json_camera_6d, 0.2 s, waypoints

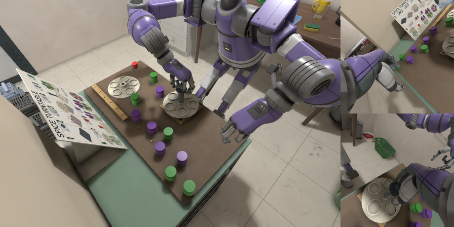R 46 -109 733, 2 62 79, 89 34 -29, 52, tips 15 13 125, 24 80 125, 6 80 125, -10 40 66. L 197 61 514, 3 62 79, 94 -29 20, 49, tips 15 -14 124, 24 -79 125, 6 -79 125, -10 -40 66. Base. Camera 652, -3 -62 -79
{"right": {"position": [0.046, -0.109, 0.733], "rotation": [0.450, -0.709, 0.543, 0.893, 0.343, -0.292], "gripper": 0.052, "thumb": [0.015, 0.013, 0.125], "index": [0.024, 0.080, 0.125], "middle": [0.006, 0.080, 0.125], "ring": [-0.010, 0.040, 0.066]}, "left": {"position": [0.197, 0.061, 0.514], "rotation": [-0.350, -0.731, 0.585, 0.937, -0.290, 0.197], "gripper": 0.049, "thumb": [0.015, -0.014, 0.124], "index": [0.024, -0.079, 0.125], "middle": [0.006, -0.079, 0.125], "ring": [-0.010, -0.040, 0.066]}, "base": [0.000, 0.000, 0.000]}

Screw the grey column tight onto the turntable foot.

{"right": {"position": [0.047, -0.107, 0.733], "rotation": [-0.030, -0.784, 0.620, 0.999, -0.036, 0.003], "gripper": 0.052, "thumb": [0.016, 0.014, 0.125], "index": [0.024, 0.081, 0.125], "middle": [0.006, 0.080, 0.125], "ring": [-0.010, 0.040, 0.065]}, "left": {"position": [0.197, 0.062, 0.514], "rotation": [-0.349, -0.732, 0.585, 0.937, -0.290, 0.197], "gripper": 0.049, "thumb": [0.015, -0.014, 0.124], "index": [0.024, -0.079, 0.125], "middle": [0.006, -0.079, 0.125], "ring": [-0.010, -0.040, 0.066]}, "base": [0.000, 0.000, 0.000]}
